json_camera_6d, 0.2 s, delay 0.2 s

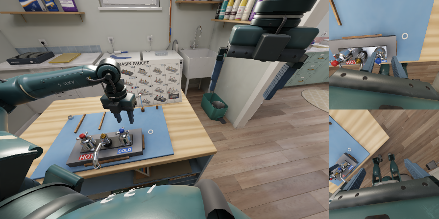R 180 -50 264, 0 75 66, 94 22 -25, 110. L -165 44 463, 0 76 65, 99 8 -9, 44. Base. Camera 494, 0 -76 -66
{"right": {"position": [0.180, -0.050, 0.264], "rotation": [0.328, -0.620, 0.713, 0.945, 0.215, -0.248], "gripper": 0.110}, "left": {"position": [-0.165, 0.044, 0.463], "rotation": [0.119, -0.648, 0.753, 0.993, 0.081, -0.087], "gripper": 0.044}, "base": [0.000, 0.000, 0.000]}

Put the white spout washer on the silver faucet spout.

{"right": {"position": [0.180, -0.049, 0.265], "rotation": [0.328, -0.619, 0.713, 0.945, 0.216, -0.248], "gripper": 0.110}, "left": {"position": [-0.086, 0.043, 0.517], "rotation": [0.386, -0.608, 0.693, 0.923, 0.250, -0.294], "gripper": 0.044}, "base": [0.000, 0.000, 0.000]}
